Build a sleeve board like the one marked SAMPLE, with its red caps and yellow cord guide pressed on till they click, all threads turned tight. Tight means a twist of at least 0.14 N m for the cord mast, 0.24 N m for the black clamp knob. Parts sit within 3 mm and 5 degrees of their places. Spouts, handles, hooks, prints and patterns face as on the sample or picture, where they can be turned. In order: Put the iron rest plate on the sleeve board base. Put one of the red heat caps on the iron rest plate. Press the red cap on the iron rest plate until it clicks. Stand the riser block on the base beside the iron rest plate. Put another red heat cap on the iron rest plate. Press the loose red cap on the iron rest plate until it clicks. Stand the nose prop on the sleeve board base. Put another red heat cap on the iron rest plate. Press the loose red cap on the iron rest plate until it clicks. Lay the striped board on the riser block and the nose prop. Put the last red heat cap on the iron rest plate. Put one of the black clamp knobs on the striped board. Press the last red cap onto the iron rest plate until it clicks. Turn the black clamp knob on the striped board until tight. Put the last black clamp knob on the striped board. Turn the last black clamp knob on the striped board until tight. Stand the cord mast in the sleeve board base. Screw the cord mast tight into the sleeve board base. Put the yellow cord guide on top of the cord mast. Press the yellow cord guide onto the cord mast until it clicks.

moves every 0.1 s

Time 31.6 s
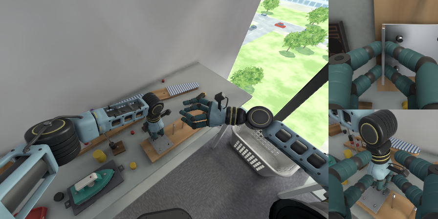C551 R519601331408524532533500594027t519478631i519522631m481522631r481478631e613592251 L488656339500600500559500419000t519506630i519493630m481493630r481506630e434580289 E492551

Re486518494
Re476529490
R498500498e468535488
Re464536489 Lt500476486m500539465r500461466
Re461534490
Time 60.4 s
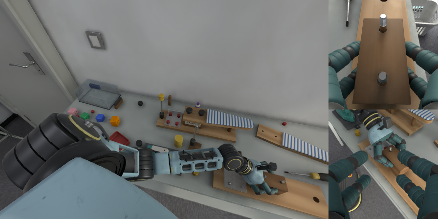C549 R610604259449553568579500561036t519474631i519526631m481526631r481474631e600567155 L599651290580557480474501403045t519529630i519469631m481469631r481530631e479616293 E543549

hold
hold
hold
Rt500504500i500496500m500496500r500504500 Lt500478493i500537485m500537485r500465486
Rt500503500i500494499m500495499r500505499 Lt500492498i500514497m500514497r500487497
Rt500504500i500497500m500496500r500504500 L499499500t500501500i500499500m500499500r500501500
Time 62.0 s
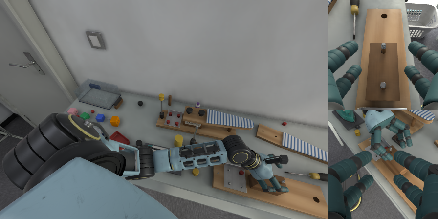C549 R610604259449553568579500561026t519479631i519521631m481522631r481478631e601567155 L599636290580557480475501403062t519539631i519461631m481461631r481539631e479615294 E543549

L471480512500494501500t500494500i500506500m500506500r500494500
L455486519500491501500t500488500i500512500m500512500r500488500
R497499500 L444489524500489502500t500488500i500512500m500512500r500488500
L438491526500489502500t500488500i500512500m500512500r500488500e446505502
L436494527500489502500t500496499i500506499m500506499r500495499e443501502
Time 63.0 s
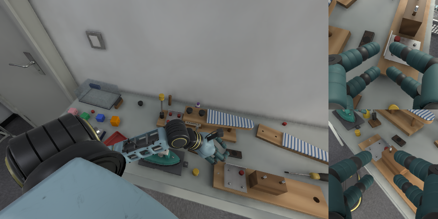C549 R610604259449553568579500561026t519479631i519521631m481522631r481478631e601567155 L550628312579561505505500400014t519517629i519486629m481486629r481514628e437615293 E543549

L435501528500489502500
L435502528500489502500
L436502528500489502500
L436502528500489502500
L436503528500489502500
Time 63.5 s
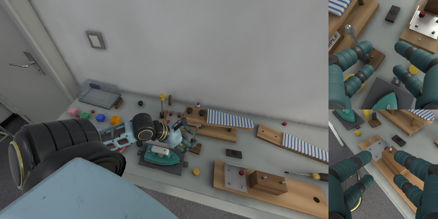C549 R610604259449553568579500561026t519479631i519521631m481522631r481478631e601567155 L526628323576563515520500402027t519522631i519478631m481479631r481522631e413601287 E543549

L435504528500489502500
L435504529500488502500e470465465
L435504529500488502500e483478455
L435504529500488502500e497494447
L434505530500488503500e509506446
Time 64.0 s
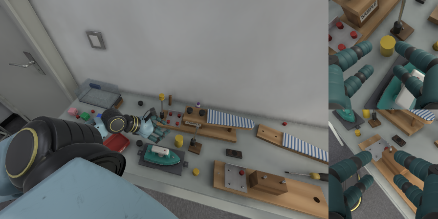C549 R610604259449553568579500561026t519479631i519521631m481522631r481478631e601567155 L498630335571565527535500406027t519522631i519478631m481479631r481522631e401587271 E543549

L434506529500488503500e518515451
L435506529500489502500e525522460
L435507529500489502500e529527471
L435507529499488501500e525523483
L436508529499488502500e514514495
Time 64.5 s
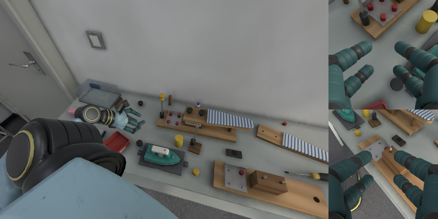C549 R610604259449553568579500561026t519479631i519521631m481522631r481478631e601567155 L468632349564567538551500414027t519522631i519478631m481479631r481522631e410596255 E543549

L436509529499488502500e503505504
L436509530499488502500e497500510
L435509530499488502500
L436509531499488502500
L436510531499487502500
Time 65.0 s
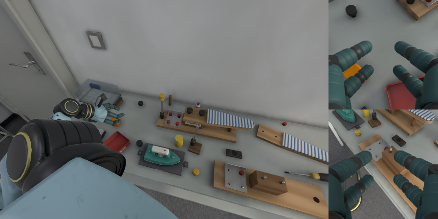C549 R610604259449553568579500561026t519479631i519521631m481522631r481478631e601567155 L441636362555570546564500424027t519522631i519478631m481479631r481522631e410597260 E543549

L437511531499487502500
L437512531499487502500
L438513532499487502500
L438514533499487502500
L439516533499486502500
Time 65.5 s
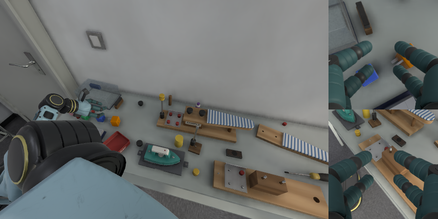C549 R610604259449553568579500561026t519479631i519521631m481522631r481478631e601567155 L414642376545572554577499436027t519522631i519478631m481479631r481522631e408597271 E543549

L441518534499486502500
L444520534498485502500
L453522532498486502500
L463522528498487502500
L476518520499490502500
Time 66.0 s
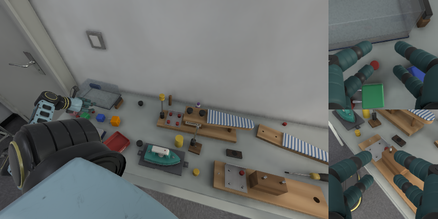C549 R610604259449553568580500561026t519479631i519521631m481522631r481478631e601567155 L395650389534573559587499451027t519522631i519478631m481479631r481522631e409595289 E543549

L486513512499493502500
L493508505
hold
hold
L500499500
hold
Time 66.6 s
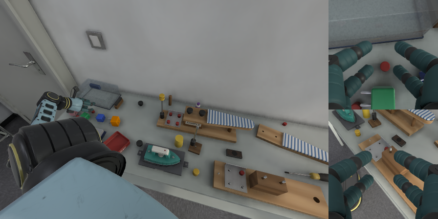C549 R610604259449553568579500561026t519479631i519521631m481522631r481478631e601567155 L391653392530575560590500456027t519522631i519478631m481479631r481522631e410595294 E543549

hold
hold
R501500498 L500500499
L501500498
hold
hold
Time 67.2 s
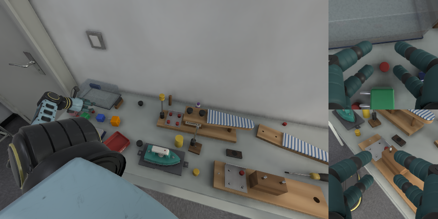C549 R610604258449553568579500561026t519479631i519521631m481522631r481478631e601567155 L391653392529575560590500456027t519522631i519478631m481479631r481522631e410595294 E543549

R500500499
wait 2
L501503501
L503508503
L504514504
L503517504
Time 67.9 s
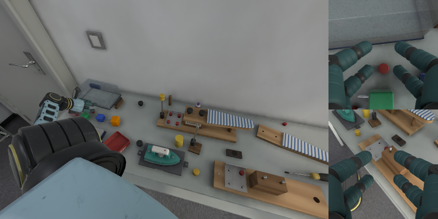C549 R611605259449553568579500561026t519479631i519521631m481522631r481478631e601567155 L392656393530575560590500456027t519522631i519478631m481479631r481522631e411595296 E543549

L502516502
L500513501t500495500i500506500m500506500r500495500
L500508499
L500504499r500495500
Lt500495500i500506500m500506500r500495500
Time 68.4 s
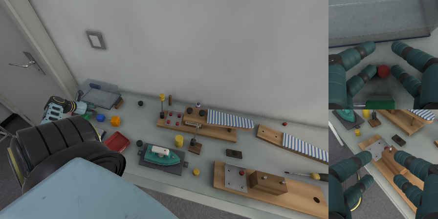C549 R611605258449553568579500561026t519479631i519521631m481522631r481478631e601567155 L392661394530574560590500456018t519517631i519483631m481483631r481518631e413596299 E543549

Lt500495500i500506500m500506500r500495500
Lm500503500r500498500
Lt500495500i500506499m500500499r500500499
Lt500495500i500506500m500500499r500500499
Lt500495500i500505500
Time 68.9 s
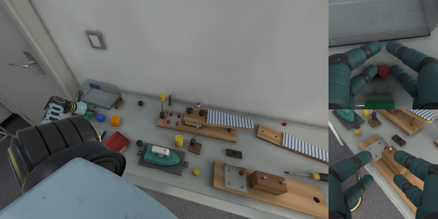C549 R611605259449553568579500561026t519479631i519521631m481522631r481478631e601567155 L392661394529575560590500456005t519511631i519490631m481485632r481517631e413596299 E543549

Lt500495500i500505500
Lt500497500i500502500
L499498499t500498499i500505498m500506498r500494499
L500495499
L501489498r500495498
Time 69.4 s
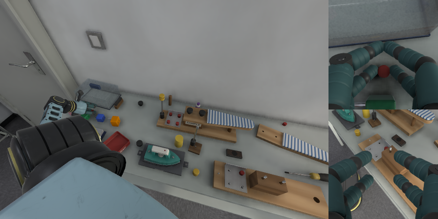C549 R611605258449553568579500561026t519479631i519521631m481522631r481478631e601567155 L392661394529575560590500456000t519507631i519494631m481486631r481516631e413596298 E543549

L505483496500501500500i500504498e491498485
L512475493501504500500e488497478
L522469487501507500500t500498499
L533465480500510499500r500496499
L542464475500513499500
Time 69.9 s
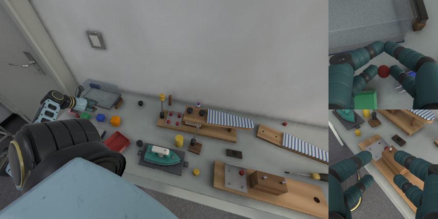C549 R611604259449553568579500561026t519479631i519521631m481522631r481478631e601567155 L401649389534575557586500449000t519507631i519494631m481486631r481516631e408595288 E543549

L549466472500515499500
L553470470500516499500
L555475468500516499500
L556479467500517499500
L557482467500517499500e498497478
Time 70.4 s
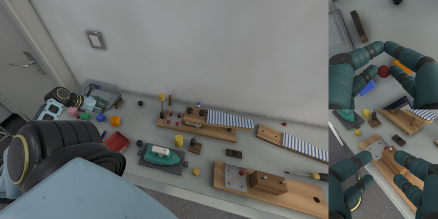C549 R611604259449553568579500561026t519479631i519521631m481522631r481478631e601567155 L424637376546575548572501431000t519507631i519494631m481486631r481517631e406595274 E543549

L558484467500516499500
L558487467500516499500
L559489467500516499500
L559491467500515499500
L559492467499514499500
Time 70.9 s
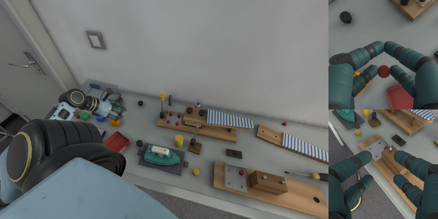C549 R610605259449553568579500561026t519479631i519521631m481522631r481478631e601567155 L448632363555575538556501417000t519507631i519494631m481486631r481517631e406594267 E543549

L559494467499514499500
L559495466499514499500e499499499
L559497466500513499500
L560497466500513499500
L560498467500512499500
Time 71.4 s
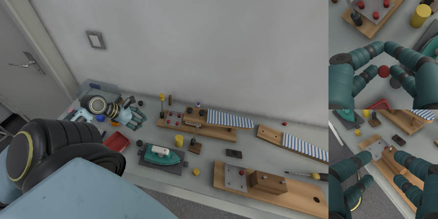C549 R610604259449553568579500561026t519479631i519521631m481522631r481478631e601567155 L476630347561575525538500408000t519507631i519494631m481486631r481517631e406594266 E543549

L560499467500511499500
L559501467500510500500
L559501466500509500500
L559502466500509499500
L559503466500508499500
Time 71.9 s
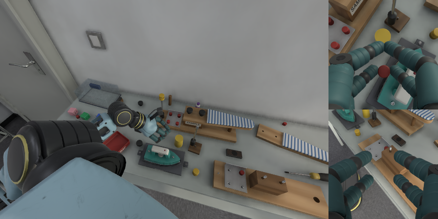C549 R610604259449553568580500561026t519479631i519521631m481522631r481478631e601567155 L502631333564575517525500403000t519507631i519494631m481486631r481517631e409599272 E543549

L560504467
L559505467500503500500
L559505466
L559506466
L559508466500501499500
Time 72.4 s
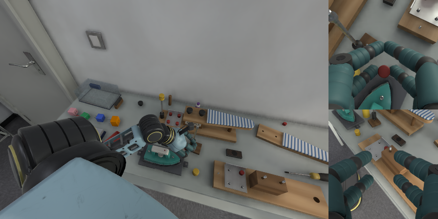C549 R610604259449553568580500561026t519479631i519521631m481522631r481478631e601567155 L526633320565575515522500402000t519507631i519494631m481486631r481517631e423610279 E543549

L559509466
L559510466t500499499i500503498
L559511466
L559513466
L558514466t500498500
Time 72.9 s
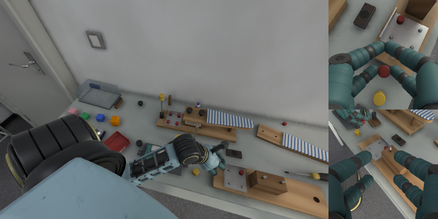C549 R610605259449553568580500561026t519479631i519521631m481522631r481478631e601567155 L554639304565575514522500402000t519508630i519495630m481486631r481517631e446620276 E543549

L558516467e550506490
L557519467
L552520470t500498499
L544521474
L532518480
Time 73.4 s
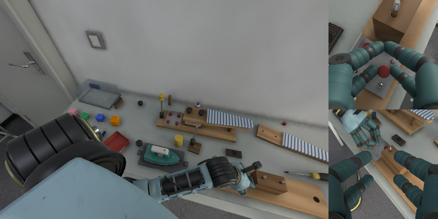C549 R610604259449553568580500561026t519479631i519521631m481522631r481478631e601567155 L577647291565575514522500402000t519507631i519494630m481486631r481517631e465621271 E543549

L521513487
L511508493
L504504497
Lt500498500i500506498m500507498r500493498
Lt500495498i500511495m500512495r500488496
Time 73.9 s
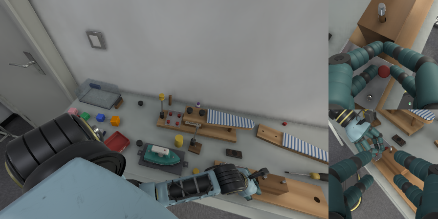C549 R610604259449553568579500561026t519479631i519521631m481522631r481478631e601567155 L581650289565574514522500402000t518506630i519494631m481486631r481516631e470620269 E543549

Lt500495497i500512494m500513494r500487495
Lt500498498i500508496m500510496r500490497
L500502501t500502500i500503499m500504499r500496499
L501505501i500502499
L501508501
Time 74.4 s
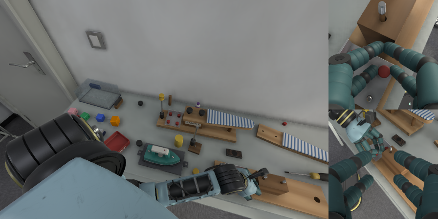C549 R610604259449553568579500561026t519479631i519521631m481522631r481478631e601567155 L581651289565574514521500402000t518507629i519494630m481486631r481516631e470620269 E543549

L502510500t500499500i500504498m500506498r500493498
L501510500t500497499i500509496m500511496r500489496
L500509500t500496498i500510495m500513495r500487495
L500506501
L499504501t501502500i500501499m500504498r500496498
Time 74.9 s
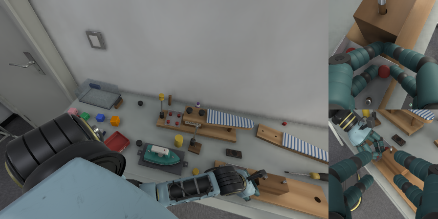C549 R610604259449553568579500561026t519479631i519521631m481522631r481478631e601567155 L582654289565574514521500402000t518506629i519494630m481487631r481516631e470620269 E543549

L499501500t501503501i500499500m500503499r500497499
L498498500t501509502i500493500m500499499r500499499
L498494499t500514502i500487501m500495500r500501500
L498490499t500514502i500486501m500494500r500502500
L498489499t500513502i500490501
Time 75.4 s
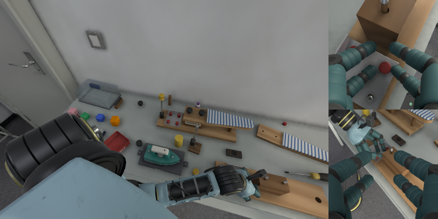C549 R610604259449553568579500561026t519479631i519521631m481522631r481478631e601567155 L581653289565575514521500402014t518514629i519484631m481483631r481519631e470620269 E543549

Lt500510502
Lt500499501i500504500m500504500r500499500
L499499500t500497500i500504500r500499500
Lt500495500i500505500
Lt500495500i500505500m500505500
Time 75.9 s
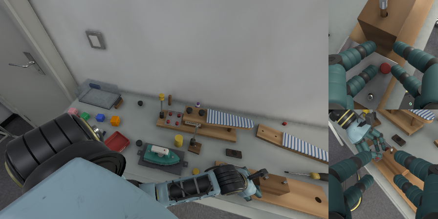C549 R610604259449553568579500561026t519479631i519521631m481522631r481478631e601567155 L581651289565575514521500402020t518519631i519483631m481485631r481519631e470620269 E543549

Lt500495500i500505500m500504500
Lt500495500i500505500m500504500
L499501500t500495500i500505500m500504500
L499504500t500495500i500505500m500504500
L498507500t500499500i500505500m500504500
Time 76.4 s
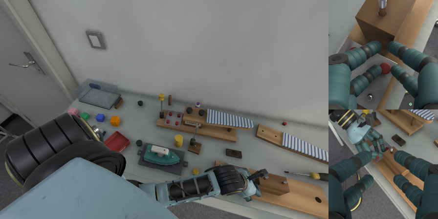C549 R610604259449553568579500561026t519479631i519521631m481522631r481478631e601567155 L581652289565574514521500402006t518512632i519491631m481491631r481518631e470620269 E543549

L498508500i500505500m500504500
L499508501t500497499i500502499m500501499r500498499
L499509500t500493498i500505497m500505498r500493498
L499509500t500492497i500506496m500506497r500491497e500500504
hold
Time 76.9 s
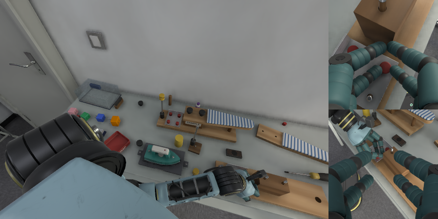C549 R610604259449553568579499561026t519479631i519521631m481522631r481478631e601567156 L582654289566574514521500402000t518512631i519496629m481491630r481517631e470620270 E543549

Lr500493498
Lm500508498
hold
Li500502500
L500507500t500498499i500499501m500504499r500496499
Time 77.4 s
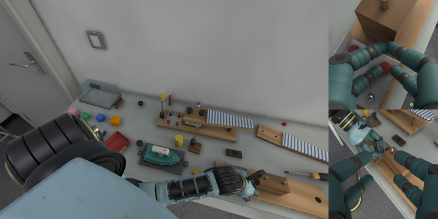C549 R610604259449553568579499561026t519479631i519521631m481522631r481478631e601567156 L581654289565574514521500402000t518509630i519496629m481492630r481518631e470620270 E543549

L500508499
L500510499
L500511499
L500508500m500505499
hold
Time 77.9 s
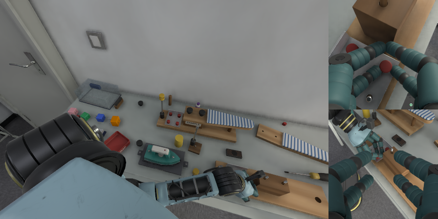C549 R611604259449553568579499561026t519479631i519521631m481522631r481478631e601567156 L582655289566574514521500402000t518509630i519496629m481490630r481518630e470620270 E543549

hold
hold
hold
hold
hold
hold
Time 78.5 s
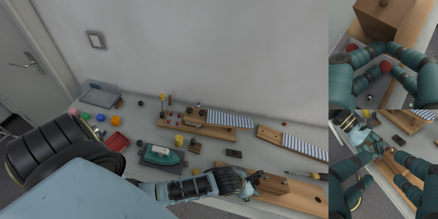C549 R611604259449553568579499561026t519479631i519521631m481522631r481478631e601567156 L582655289565574514521500402000t518509630i519496629m481490630r481518630e470620270 E543549

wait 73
L500505499m500505499
L500502499t500502500i500496501m500501500r500497500
L500500499t500506501i500490502m500495501r500500501
L500498499t500509501i500486502m500491501r500502501
L500495499t500508501m500491501
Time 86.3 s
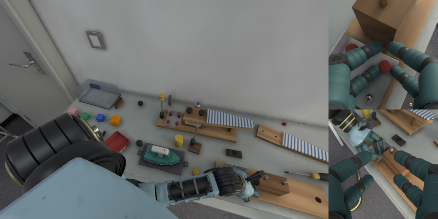C549 R610604259449553568579500561026t519479631i519521631m481522631r481478631e601567155 L581655288565575514521500402006t518513631i519491631m481488630r481517631e470620270 E543549

L501491499m500492500
L501488499m500496500
L502488499t500494500i500506500m500505500r500495500
L503492499t500494500i500506500m500505500
Lt500494500i500506500r500495500
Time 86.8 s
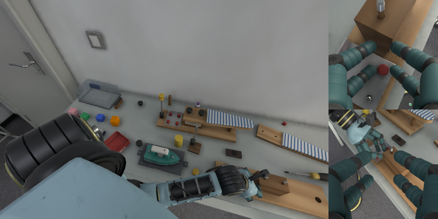C549 R610604259449553568579500561026t519479631i519521631m481522631r481478631e601567155 L582651288565575514521500402014t518515631i519485632m481483631r481516631e471620269 E543549

Lt500499500i500506500m500505500r500495500
L500500500i500506500m500505500r500495500
Li500506500m500505500r500495500
Li500506500m500505500r500495500
Lm500505500r500495500
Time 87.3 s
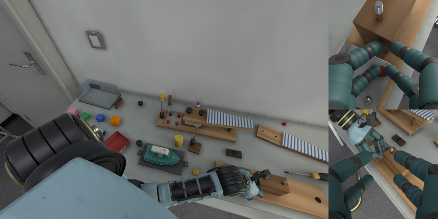C549 R610604259449553568579500561026t519479631i519521631m481522631r481478631e601567155 L583651288565574514521500402005t518515632i519493632m481490631r481510631e472620269 E543549

Lm500505500r500495500
Lt500498499i500502499m500503500r500498500
Lt500491497i500512494m500510495r500489495
Lt500482492i500524485m500523486r500477486
Lt501480490i500527482m500526483r500474482
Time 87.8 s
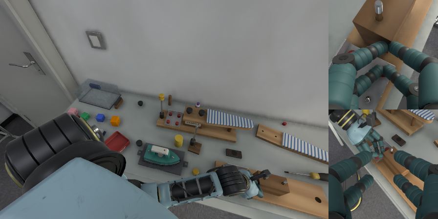C549 R610604259449553568579500561026t519479631i519521631m481522631r481478631e601567155 L583651288565575514521500402000t518512631i519500629m481494630r481505631e471620269 E543549

Li500523484r500475483
Lt501486493i500518488m500521487r500479487
L499501501t500498501i500496502m500501501r500500501
L499503502t500499500i500501500m500503499r500497499
L499505502t500497499i500505498m500507497r500493497
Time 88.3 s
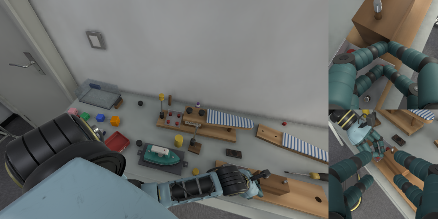C549 R610605259449553568579500561026t519479631i519521631m481522631r481478631e601567155 L583651288565574514521500402000t518511631i519499630m481494631r481506631e471620269 E543549

L499508501t500495498i500508497m500508497r500490496
L499510501t500495498m500508497
hold
L500500501500500500500
hold
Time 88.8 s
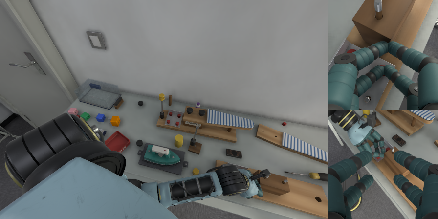C549 R610605259449553568579499561026t519479631i519521631m481522631r481478631e601567156 L583651289566574515521501402000t518511631i519499630m481495630r481507632e472620270 E543549

hold
Lt500496498i500506497m500507497r500491496
hold
hold
L498511500499500501500
